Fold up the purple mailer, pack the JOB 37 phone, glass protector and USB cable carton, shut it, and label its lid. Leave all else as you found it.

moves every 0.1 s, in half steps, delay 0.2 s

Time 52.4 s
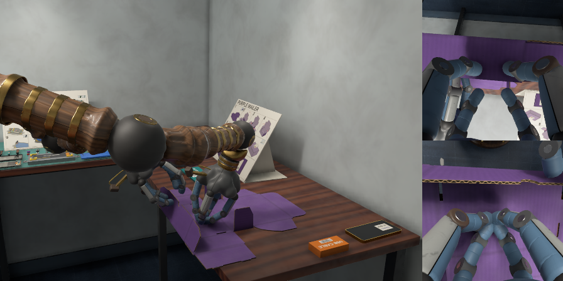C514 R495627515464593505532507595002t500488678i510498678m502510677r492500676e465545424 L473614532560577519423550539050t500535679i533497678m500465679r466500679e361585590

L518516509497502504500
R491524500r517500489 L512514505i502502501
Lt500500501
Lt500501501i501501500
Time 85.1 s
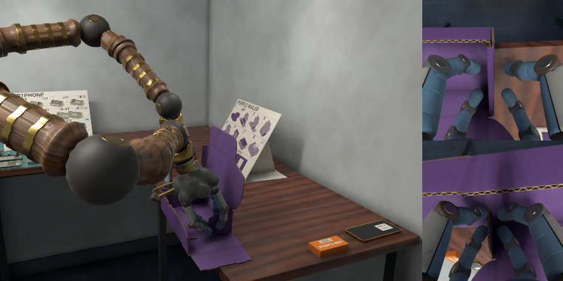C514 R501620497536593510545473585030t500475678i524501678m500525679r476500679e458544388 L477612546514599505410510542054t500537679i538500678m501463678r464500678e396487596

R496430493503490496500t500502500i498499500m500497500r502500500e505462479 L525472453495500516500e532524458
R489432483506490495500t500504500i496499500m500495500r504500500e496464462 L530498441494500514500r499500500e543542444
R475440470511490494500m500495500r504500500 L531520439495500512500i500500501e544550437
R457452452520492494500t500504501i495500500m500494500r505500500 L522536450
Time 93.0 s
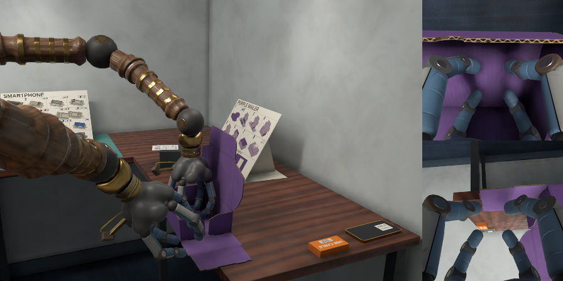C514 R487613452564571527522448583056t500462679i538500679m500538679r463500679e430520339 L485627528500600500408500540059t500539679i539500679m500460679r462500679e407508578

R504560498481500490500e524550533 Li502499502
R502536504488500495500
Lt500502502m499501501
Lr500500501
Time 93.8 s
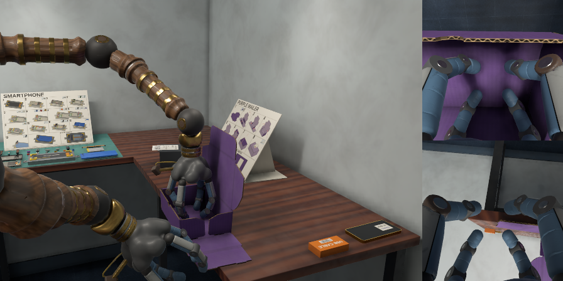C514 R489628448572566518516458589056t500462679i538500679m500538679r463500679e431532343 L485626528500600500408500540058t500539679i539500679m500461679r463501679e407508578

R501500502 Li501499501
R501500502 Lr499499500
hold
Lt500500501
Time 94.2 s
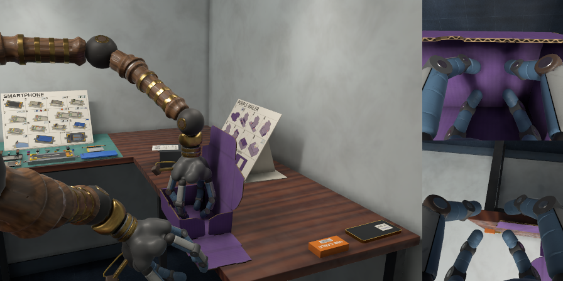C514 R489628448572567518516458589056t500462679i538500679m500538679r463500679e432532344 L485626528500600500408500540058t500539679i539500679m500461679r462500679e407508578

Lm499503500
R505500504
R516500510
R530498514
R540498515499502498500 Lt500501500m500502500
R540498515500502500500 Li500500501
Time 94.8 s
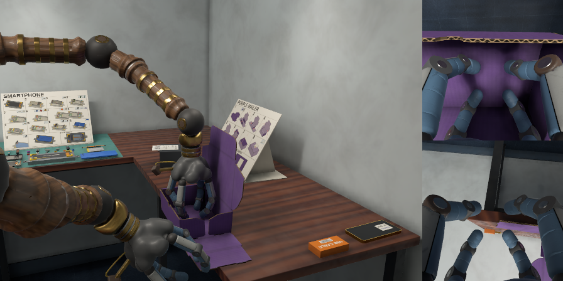C514 R492628449572567518516458589056t500462679i538500679m500538679r463500679e434532345 L485626528500600500408500540056t500538679i539499679m499462679r462500679e407508578

R532496515
R521486510505500502500 Lm500501500
R511472503513500504500e493476486
R504458503520500508500e484464474 Lt500500501
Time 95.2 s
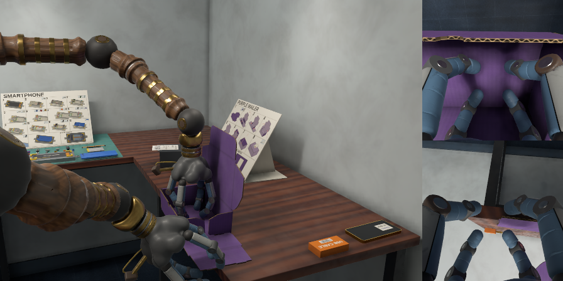C514 R500628452572567518517457589056t500462679i538500679m500538679r463500679e437531348 L485626528500600499408500540056t500539679i539500679m499463679r462500679e407508578

R498444505523500509500
R496436513523500509500 Lm501500500
R492436524523498509500i499501500
R490442532523498510500 Li499501500
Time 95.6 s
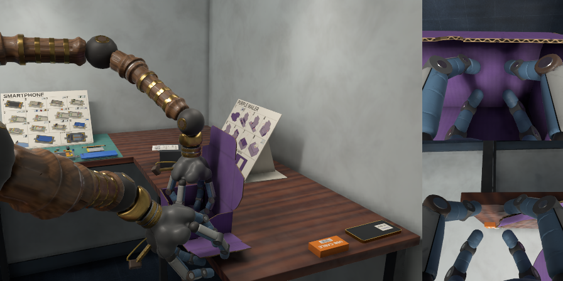C514 R501618453569567528520446581056t500462679i539499679m500538679r463500679e432523342 L485626528500600500408500540056t500538679i539499679m499463679r462500679e407508578

R485450541526500511500i498502500e494482492 Lr500501501
R484460547527500513500e495494494 Lm501500500
R483470554531498516500e491516496
R480484558531498516500e493532499
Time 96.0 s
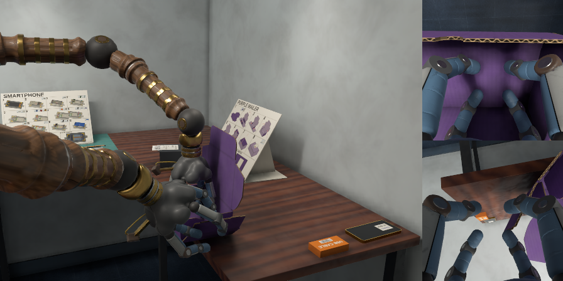C514 R498606461563566540525433570056t500462679i538499679m500538679r463500679e430519340 L485626528500600500408500540056t500538679i539499679m500463679r462500679e407508578

R481496559529498517500i499503500e498538505
R479504560526496516500e506532512 Lm501499500
R483510558520494517500i500502500e516524519 Li498502501
R485516553510494515500i501502500e534504530
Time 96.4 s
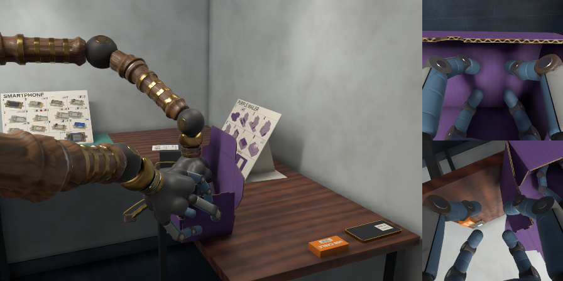C514 R494603474554563556533423555056t500462679i536500679m500538679r463500679e430526341 L485626528500600500408500540056t500538679i539499679m500463679r462500679e408508578

R489518548500492513500e551478541
R492518545489490514500i503502501 Lt500500499
R495520539481488515500i506501502 Lt500500499r500501500
R501520533473488514500i509500503 Lt500499500
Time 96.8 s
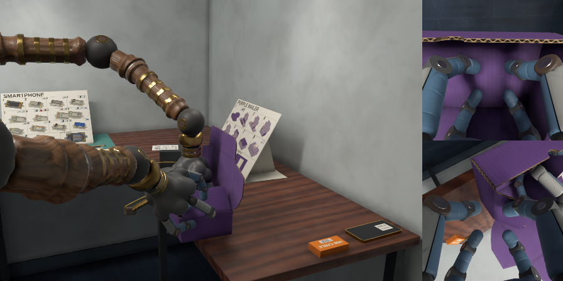C514 R491606485543566562539424553056t500462679i532501676m500538679r463500679e440522349 L485626528500600500408500540057t500538679i539500679m500462679r462500679e408508578

R505520527468488512500i511499504 Lt500500501
R507518521465490511500i511498504
R508516516464492512500i509497504
R510514515464492512500i506496502
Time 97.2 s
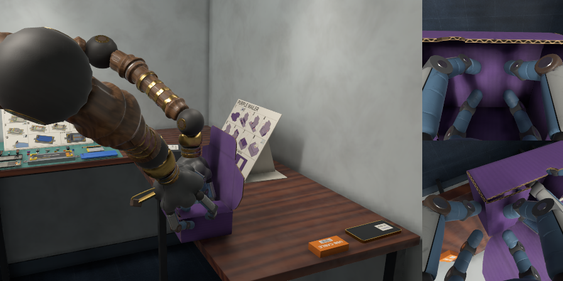C514 R491611491531580551541441569056t500462679i536503678m500538679r463500679e457498371 L485627527500600500408500540056t500537679i538500679m500462679r461500679e407508578

R513514516464494510500e536432621 Lm499500501r501501501
R512516514464494510500i502496501e527480596
R509520509464494512500i500496500e524512577 Lr502501501
R508518507468496512500i498496500e521522566 Lt500501501
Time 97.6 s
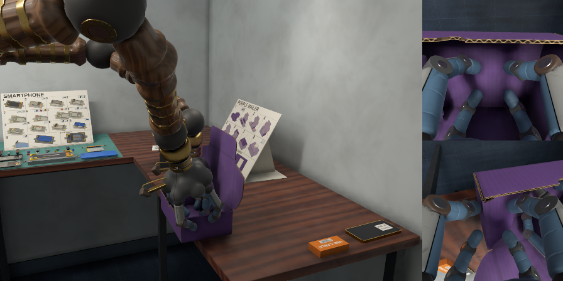C514 R493615494521593530541464584056t500462679i543501680m500538679r463500679e465483395 L485627528500600500408500540056t500537679i538500679m500462679r461500679e408507578

R506518503473498509500i497497499 Lm499500500
R504512503482500505500i496498499 Lt500501500
R501506502492500502500 Lt500502500
Ri496499499 Lr502500500
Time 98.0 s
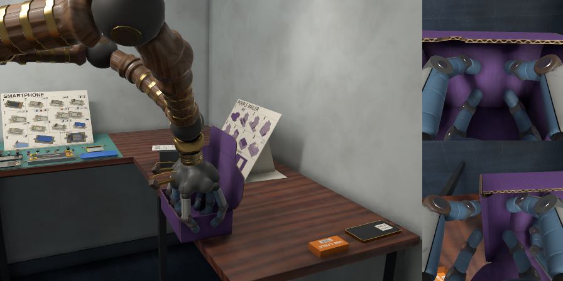C514 R494619495512599510541486590056t500462679i542499680m500538679r463500679e469486407 L485626527500600500408500540056t500537679i538500679m500462679r461500679e407507578

Ri496499499
Ri495499499
R500500500t500505500i497500499m500495500r504500500 Lt500501501
Ri498501499
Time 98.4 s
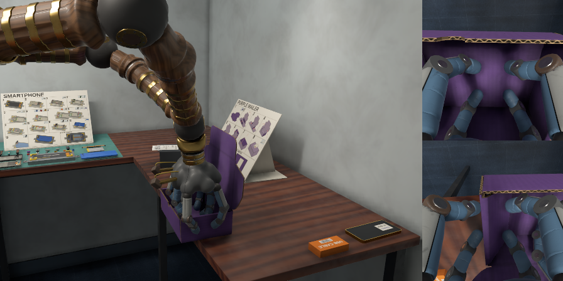C514 R494619495511599509541488590056t500462679i541499680m500538679r463500679e469487407 L486626528501600500408501540056t500538679i538501679m500462679r462501679e407507578

Rt500505500m500494500r504500500
Rt500501500m500494500r505500500 Li499500500
Rt500499500m500499499 Lm500499500
R498500501m500500499r505500500
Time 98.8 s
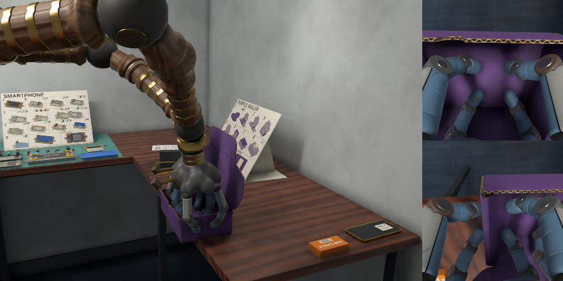C514 R495619495511599508541488590047t500467679i540500679m500534679r466500679e469487407 L485626528501600500408501540056t500538679i538500679m500462679r462500679e407507578

Rt500506498i491500497m500490496r507500497
Rr507500496 Lt500502501r502500500
Rt500507498i491499497m499489496r508501496
Rt500506497m499491496r508501496
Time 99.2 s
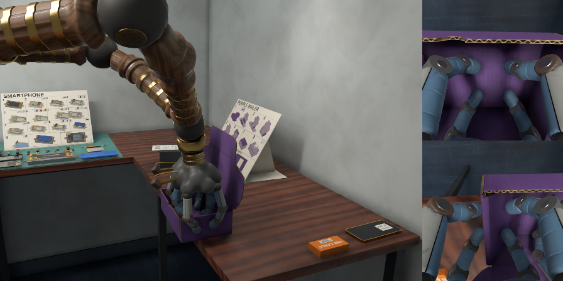C514 R495619494512599508541487590043t500468678i537501678m501531678r470499679e469487407 L485627528500600500408500540056t500538679i538500679m500462679r462500679e408507578

Rt500506497i496499498m498492496r508501496 Li499500501
Rt500506497m498492497r509501496 Lm501500500
Rt500507497i495500499m497491497r510501496
Rt500508497i493500498m497491497
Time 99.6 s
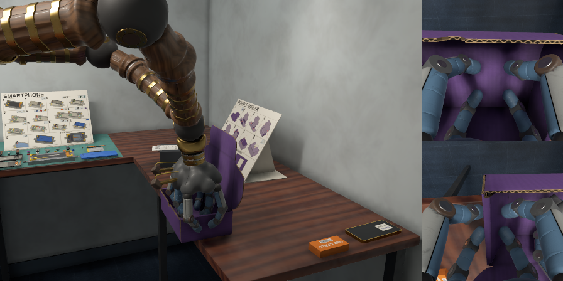C514 R495619494512599508541488590035t500471677i531500676m501526676r473499677e469487407 L485627528500600500408500540056t500538679i538500679m500462679r462500679e408507578

Ri493500497m497490495r511502495
Rt500509496i493500497m498490495r512502495
Rt500510496i494499498m498490495r513501494 Lt500503501
Rm498490496r513501494 Lm500499501
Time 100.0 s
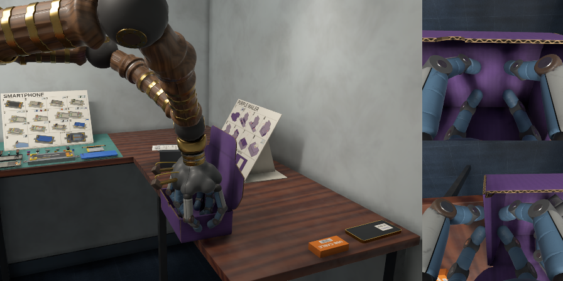C514 R495619494512599508541488590029t500473677i524500674m501522676r475499676e469487407 L485627528500600500408500540056t500538679i538500679m500462679r462500679e408507578

Rt500511495i494498497m497489495r514502493
Rt500512494i493498496m497488494r514503493
Ri492498496r514503493 Lr503499500
Rt500513493i491497495m497486492r515504492 Li498500501
Rt500514493i490497495m497485492r516504492 Lr502499500
Rt500515492i489496494m497484491r517504491
Rr518504490
Rt500516491i487495493m496483490r519504489 Lt500503502r500499501
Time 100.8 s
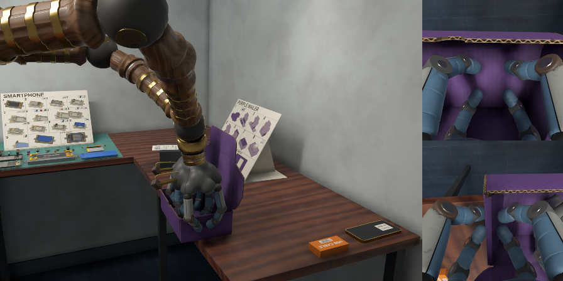C514 R495619494512599508541487590026t500474677i522501673m501521676r478497676e469486407 L485627528500600500408500540056t500538679i538500679m500462679r464500679e407507578

Rt500517490i486495492m496482489r520504489 Li499499501
Lr499499501
Rt500518489i484494490m495480488r521505487
R497500504497500499500t500519489i483494490m495479488r522505487
R500504500495500498500t500520488i482494489m495478487r523505486 Lr498500501
R501508497495500498500i481493488m495477486r524505485
R502514495495500498500t500521487i480493487r525505484 Lr497500501
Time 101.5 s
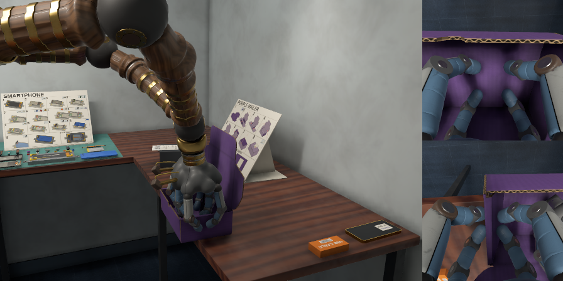C514 R495619494512599508540488591026t500475677i522501673m502520675r478497676e469486407 L485626528500600500408500540056t500538679i538500679m500462679r464500679e407507578

R501520493t500522487i479492487m494476485r526506484
R502524495t500520488i479498487m497473482r528503481 Lr496501500
R502530495
R500536496t500520488i479496488m495473482r528503481 Lt500505501
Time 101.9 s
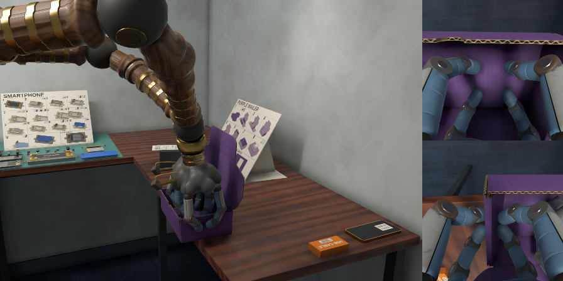C514 R495620494513599507540488591022t500476676i521503671m505518674r479497675e469487408 L485626528500600500408501540056t500537679i538499679m500462679r464499679e407508578

R500536496496502500500m492475483r524505484 Li499501500
R498536496
R499536498 Li500501501r499500501
R499534498 Lt500504502
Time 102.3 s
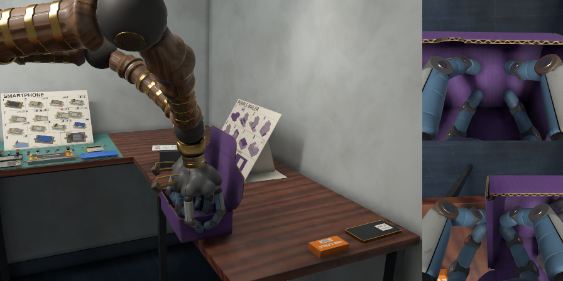C514 R495621493513599507540489591018t500480673i520508671m510518673r486493671e469489407 L485627528501600499408501540056t500538678i538500679m500462679r461500678e407508578

Rr519508487 Lr500500501
hold
Rt500511493i486497491m496479486r515506490 Lt500504502
Lr500499501
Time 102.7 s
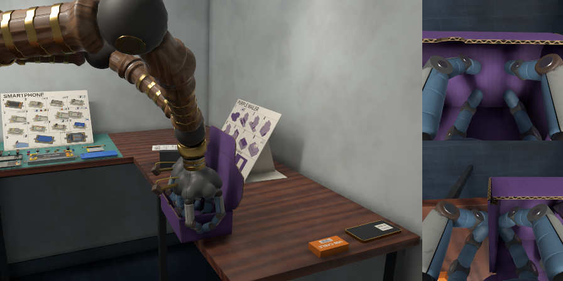C514 R496623492512599506540489591009t500485671i515503668m504513670r489494668e469490408 L485627527500600500408500540056t500538679i538500679m500462679r461501679e408508578

hold
R496520502e504512516 Lt500504502
R496522502e504514512 Li500500501r501499501
R496526502e505528504 Lm501498500
